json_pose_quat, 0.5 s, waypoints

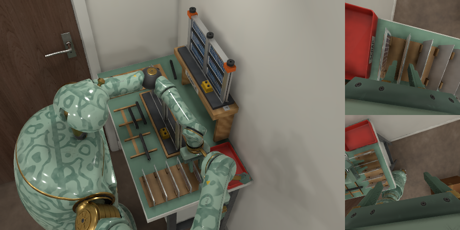R 438 -257 267, 1 0 -100, 0 -100 0, 110. L 487 -26 52, 1 -19 -98, -100 -5 -1, 30. Base. Camera 176 -625 1259, 20 58 -79, 95 -32 1
{"right": {"position": [0.438, -0.257, 0.267], "rotation": [0.001, -1.000, 0.000, -0.004], "gripper": 0.110}, "left": {"position": [0.487, -0.026, 0.052], "rotation": [0.062, 0.720, -0.688, 0.069], "gripper": 0.030}, "base": [0.000, 0.000, 0.000]}

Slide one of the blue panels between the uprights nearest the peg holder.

{"left": {"position": [0.487, -0.026, 0.053], "gripper": 0.000}}
